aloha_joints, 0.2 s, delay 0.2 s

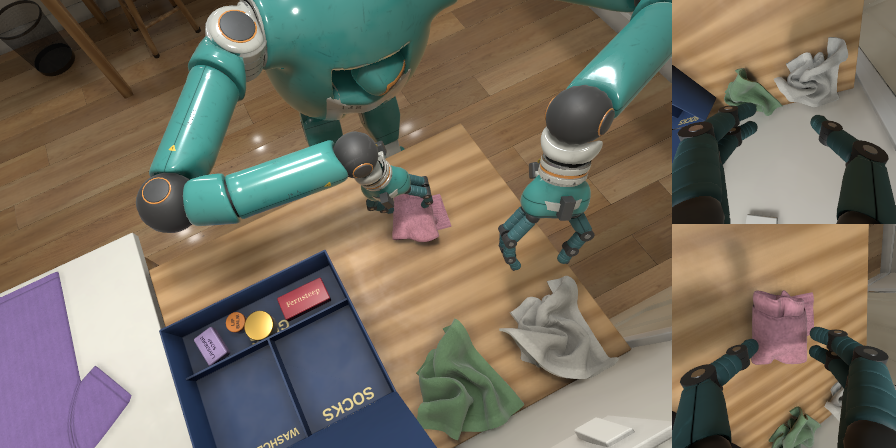R joints 102 62 -70 129 84 -66 15, 405 -27 81, 8 39 -92, 22 89 40, 57, tips 0 -37 145, 12 36 146, -12 36 147. L joints 121 63 -77 101 -99 71 139, 620 99 202, 48 -17 -86, 34 94 0, 60, tips 0 39 146, 12 -38 147, -12 -38 147. Torso joints 384. Base. Camera 719 -216 852, -39 5 -92, 34 94 -9
[2.108, 1.095, -1.337, 1.755, -1.719, 1.245, 2.418, 0.47, 0.000, 0.039, 0.146, 0.012, -0.038, 0.147, -0.012, -0.038, 0.147, 1.774, 1.082, -1.215, 2.250, 1.465, -1.151, 0.258, 0.45, 0.000, -0.037, 0.145, 0.012, 0.036, 0.146, -0.012, 0.036, 0.147, 0.384, 0.000, 0.000, 0.000]

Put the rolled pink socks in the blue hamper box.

[2.108, 1.095, -1.337, 1.755, -1.719, 1.245, 2.419, 0.48, 0.000, 0.039, 0.146, 0.012, -0.038, 0.147, -0.012, -0.038, 0.147, 1.757, 1.065, -1.236, 2.246, 1.424, -1.157, 0.290, 0.48, 0.000, -0.039, 0.145, 0.012, 0.038, 0.146, -0.012, 0.038, 0.147, 0.384, 0.000, 0.000, 0.000]
